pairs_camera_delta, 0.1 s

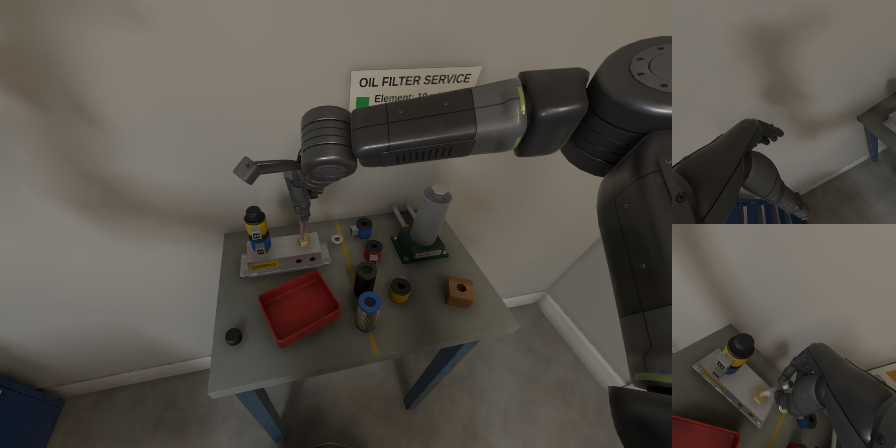R -69 -22 538, -3 72 70, -39 -65 65, 1, tips 13 35 124, 16 58 125, 6 44 68, -9 40 60, -21 39 54. L -451 -94 247, -3 71 70, 21 69 -69, 96, tips 15 12 123, 21 -106 124, 4 -106 125, -13 -107 122, -28 -104 102. Base. Head -12 38. Camera 1306, 3 -71 -70

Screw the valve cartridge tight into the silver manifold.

R: position x=+1 y=-1 z=+1 rotation rx=-0.9 ry=+21.6 rz=+21.2 grip=-1 thumb thumb_x=+2 thumb_y=+7 thumb_z=-2 index index_x=+0 index_y=-7 index_z=-2 middle middle_x=+0 middle_y=+0 middle_z=-2 ring ring_x=+0 ring_y=+0 ring_z=-1 little little_x=+0 little_y=+1 little_z=-2 | L: position x=+0 y=+0 z=+1 rotation rx=+0.0 ry=-0.1 rz=+0.1 | base forward=+0 left=+0 turn_left=+0.0
